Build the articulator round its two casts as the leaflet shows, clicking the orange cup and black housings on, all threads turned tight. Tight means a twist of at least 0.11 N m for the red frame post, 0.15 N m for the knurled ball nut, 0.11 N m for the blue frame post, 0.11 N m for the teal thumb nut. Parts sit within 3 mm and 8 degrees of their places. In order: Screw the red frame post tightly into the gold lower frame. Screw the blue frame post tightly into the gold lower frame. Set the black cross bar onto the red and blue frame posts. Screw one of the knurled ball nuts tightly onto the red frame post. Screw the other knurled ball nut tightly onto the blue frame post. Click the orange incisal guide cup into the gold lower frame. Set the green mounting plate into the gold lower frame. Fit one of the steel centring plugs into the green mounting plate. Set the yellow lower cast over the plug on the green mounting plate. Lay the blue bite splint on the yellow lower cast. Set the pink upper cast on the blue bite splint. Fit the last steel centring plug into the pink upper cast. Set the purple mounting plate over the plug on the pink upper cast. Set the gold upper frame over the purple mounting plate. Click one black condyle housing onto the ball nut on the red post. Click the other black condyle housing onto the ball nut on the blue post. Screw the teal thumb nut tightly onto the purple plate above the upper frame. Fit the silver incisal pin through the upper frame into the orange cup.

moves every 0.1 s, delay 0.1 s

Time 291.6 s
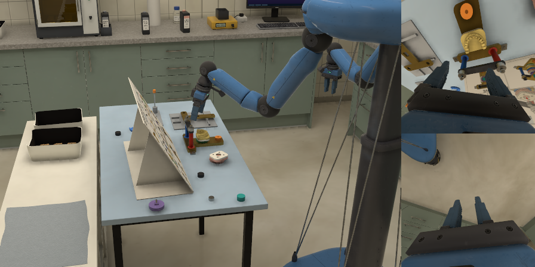C525 R674744899500600500430500571033e694698823 L495732797476596511461500408085e572704750

L493485504503514506500
L495490504502510504500
L497494503501505503500
L500498501501502501500
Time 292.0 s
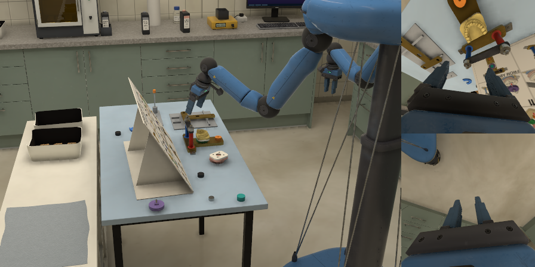C525 R674744899500600500430500571033e694698823 L493727799471594518447500415085e572704750

hold
L500500499
hold
hold
hold
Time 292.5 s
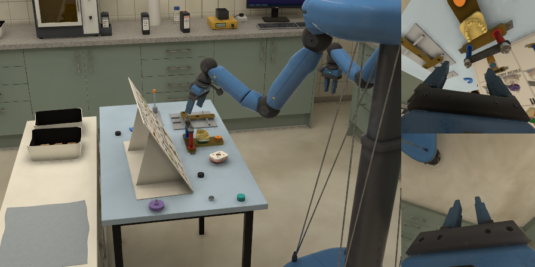C525 R674744899500600500430500571033e694698823 L493727799471594519447501415085e572704749

B503501500
B507503500
B510504500
B513505500
B516506501
